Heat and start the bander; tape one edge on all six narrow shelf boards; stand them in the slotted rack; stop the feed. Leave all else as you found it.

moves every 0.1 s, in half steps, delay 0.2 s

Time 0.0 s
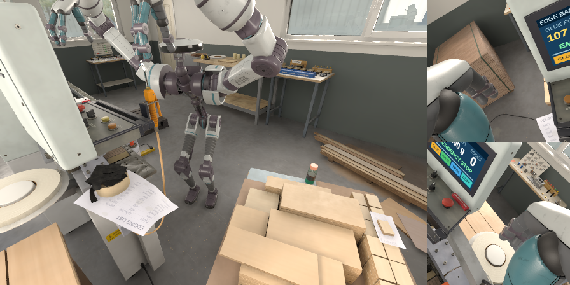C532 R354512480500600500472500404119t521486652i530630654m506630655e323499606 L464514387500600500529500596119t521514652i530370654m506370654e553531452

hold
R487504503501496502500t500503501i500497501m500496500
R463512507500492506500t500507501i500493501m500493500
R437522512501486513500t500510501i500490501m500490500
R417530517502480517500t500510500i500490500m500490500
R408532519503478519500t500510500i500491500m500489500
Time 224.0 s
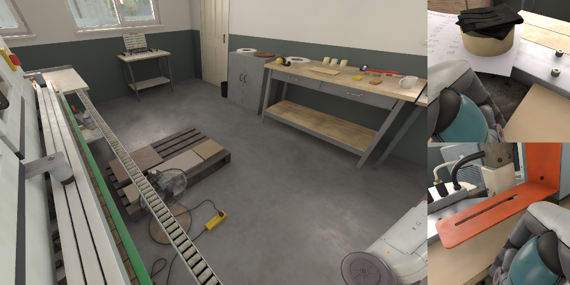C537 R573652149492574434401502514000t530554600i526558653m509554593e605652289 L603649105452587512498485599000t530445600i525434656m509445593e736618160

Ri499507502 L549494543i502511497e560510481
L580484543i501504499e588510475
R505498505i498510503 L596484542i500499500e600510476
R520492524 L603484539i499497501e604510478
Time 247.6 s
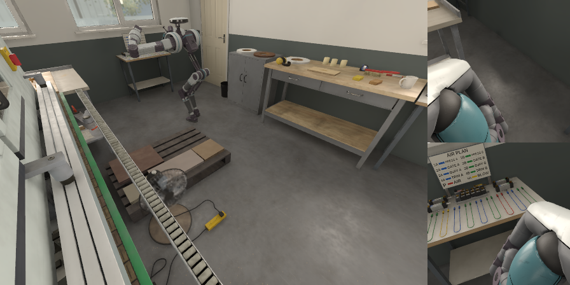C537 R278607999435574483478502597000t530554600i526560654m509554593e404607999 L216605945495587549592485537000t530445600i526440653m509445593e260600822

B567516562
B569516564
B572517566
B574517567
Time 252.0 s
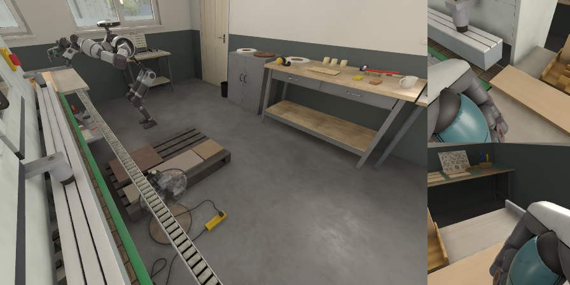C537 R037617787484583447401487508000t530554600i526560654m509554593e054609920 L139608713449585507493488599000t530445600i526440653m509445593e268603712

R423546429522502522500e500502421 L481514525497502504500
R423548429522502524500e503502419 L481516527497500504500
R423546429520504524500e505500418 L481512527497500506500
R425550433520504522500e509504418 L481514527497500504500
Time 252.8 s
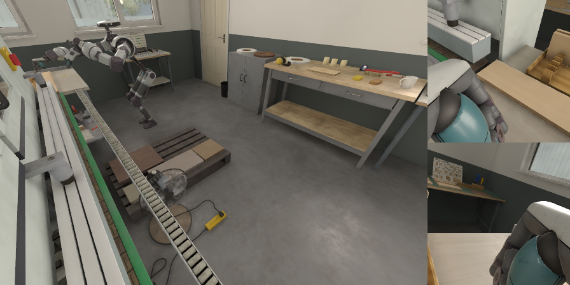C537 R005638760458587475410457502000t530554600i526560654m509554593e056610888 L131614724444583503494493600000t530445600i526440653m509445593e259608711

R506558509e503528509 L481514527497500504500
R520538522 L480512529497500506500
R526516535 L480512529497500506500
R529508544 L481512527495500503500
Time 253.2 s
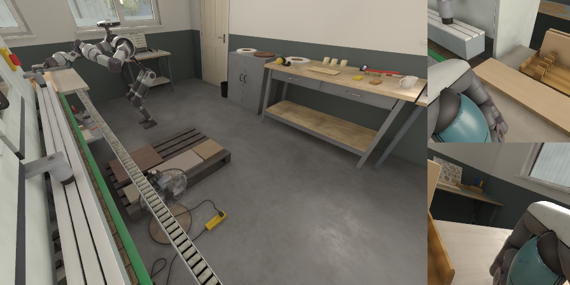C537 R003650759455586478411454501000t530554600i526560654m509554593e056615888 L127617729442582502495494600000t530445600i526440653m509445593e254612711

R538504550i500498499e493502548 L481514527495500503500
R547502553e495502550 L481516527
R559500557e495500550 L481514527497500504500
R569500559e497504550 L481512527497500506500
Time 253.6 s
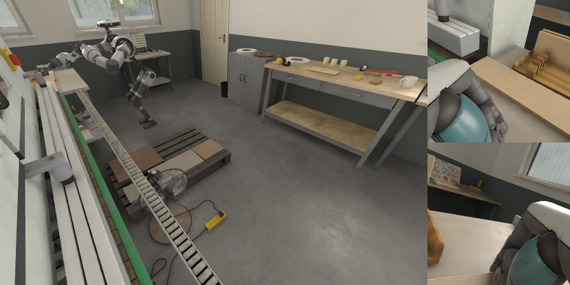C537 R010652768454586477412453502000t530554600i526561654m509554593e055617897 L123619735440580499495497600000t530445600i526440653m509445593e247615711

R572502560i500499500e497504548 L481514527495500503500
R571500558e500506543 L481514527495500503500
R569502547i500499500e501504529 L479514527497500504500
R567498533e501504514 L479514527497502504500
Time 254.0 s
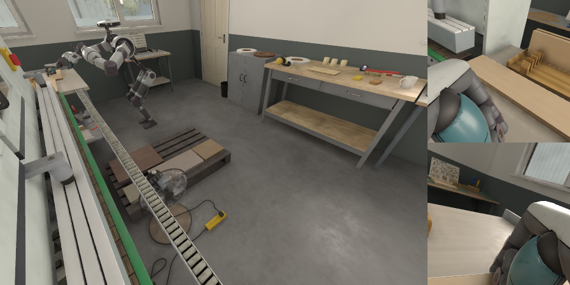C537 R024652780454586477412453502000t529554600i526560654m509554593e055618908 L119622740438578497495499600000t530445600i526440653m509445593e241618711

R555482520i500498499e499496504 L481514527497502504500
R536462517i501497499e497486504 L481512527495500503500
R506446534i501496499e495476528 L481514527495500503500
R483446558i500499500e496470558 L481514527497500504500
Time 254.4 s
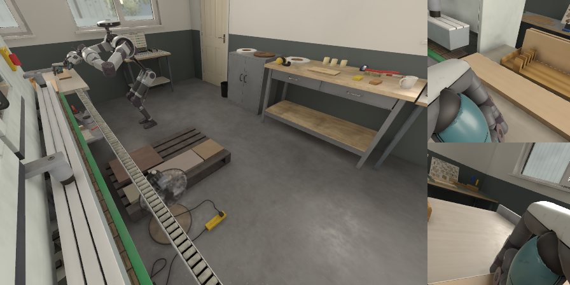C537 R036649787454586477412453502000t530554600i526560654m509554593e055617911 L114625746436577496496501600000t530445600i526440653m509445593e234621712

R469458584e500470591 L481514527497500504500
R465476601500498500500i500501500e508474613 L480514529495500503500
R464488609e516478625 L479514527495500503500
R466490610i500501500e522476624 L479514527497500504500
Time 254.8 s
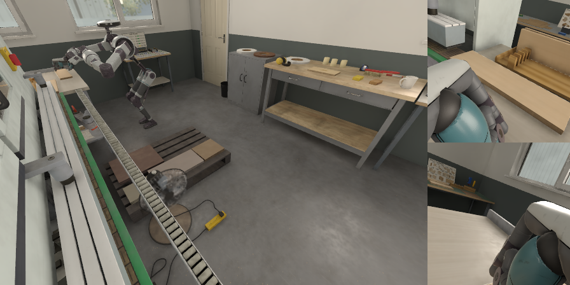C537 R033640800454586477411454501000t530554600i526559654m509554593e055611927 L110628751434575494496504600000t530445600i526440653m509445593e228624713

R466490608500498498500i500499500e530474623 L479512525497500506500e468510508
R467490606i500498500e537472623 L481514527497500506500e468510508
R466488608500498500500i500499500e545470622 L481512527495500503500
R466490608e550468617 L481516527495500503500
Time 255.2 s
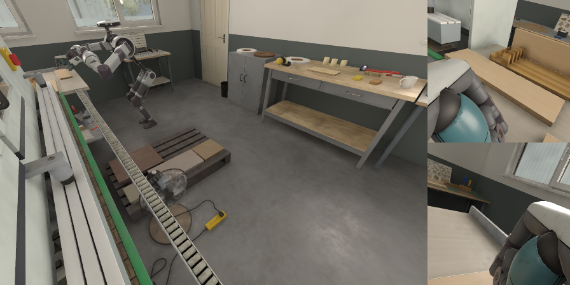C537 R026638822455586477411454500000t530554600i526560654m509554593e061606953 L106630757432573492496506600000t530445600i526440653m509445593e221627715

R467488606500498500500i500501500 L481514525
R468488598 L484514523497500504500
R475492581 L489506516
R481494558
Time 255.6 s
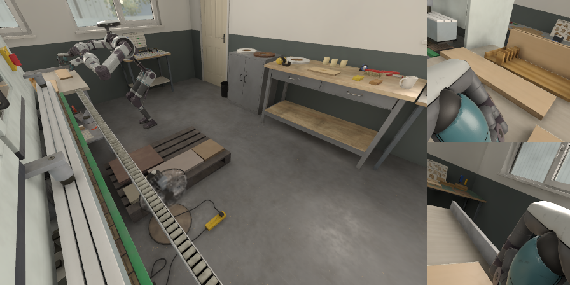C537 R019635844455586476412453499000t530554600i526560654m509554593e072600976 L102633762430571491495509600000t530445600i526440653m509445593e214630717

R490496531
hold
hold
hold
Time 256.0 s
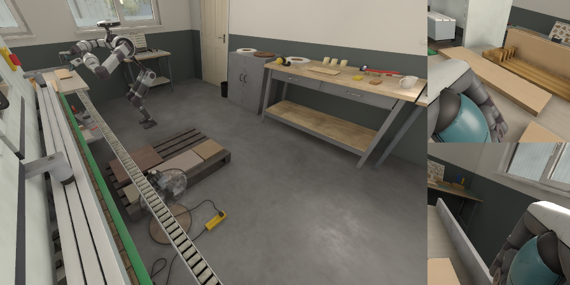C537 R016634855455586476411454499000t529554600i526559653m509554593e078597984 L101634764429570490495509599000t530445600i526440653m509445593e213631718

hold
L500500500
R497512493 L492508497
R493534482 L477520490500502500500
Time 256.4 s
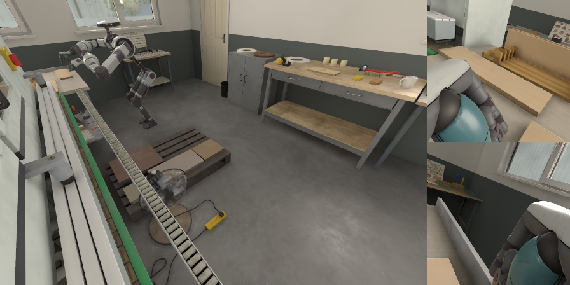C537 R016634855455586476411454499000t529554600i526559653m509554593e077597984 L101634764429570490495509599000t530445600i526440653m509445593e213631718

R492552478 L470534486e504506503
R495560485 L474544489500502500500e506510503
R499558496 L487548496500502500500e511516504
R502556500 L498550500e513522506
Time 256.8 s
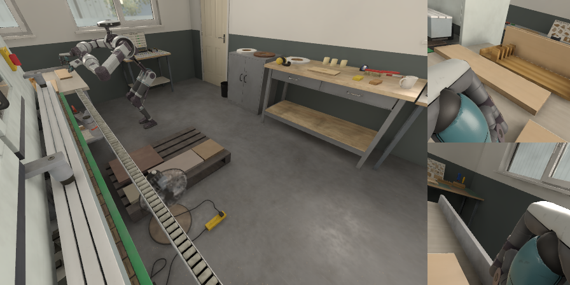C537 R015643851455586476411454499000t529554600i526559653m509554593e075600980 L096640761429570491496509599000t530445600i526440653m509445593e214632718

R502540500 L500544500e515520505
R500520500 L500542500e511518504
R503504496498502498500 L498532502
R510502490494502491500
